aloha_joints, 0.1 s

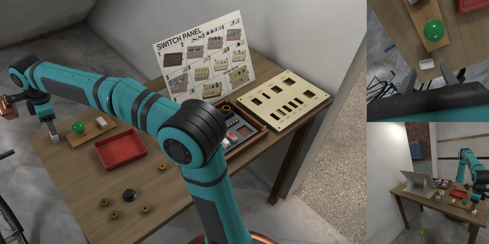R joints -6 13 89 0 78 -59, 785 81 914, 0 0 -100, -91 41 0, 59. Base. Camera -13 387 1710, 42 -55 -72, -78 -62 2
[-0.111, 0.228, 1.547, -0.002, 1.364, -1.035, 0.54, 0.000, 0.000, 0.000]

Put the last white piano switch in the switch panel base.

[-0.116, 0.241, 1.565, 0.001, 1.327, -1.032, 0.54, 0.000, 0.000, 0.000]
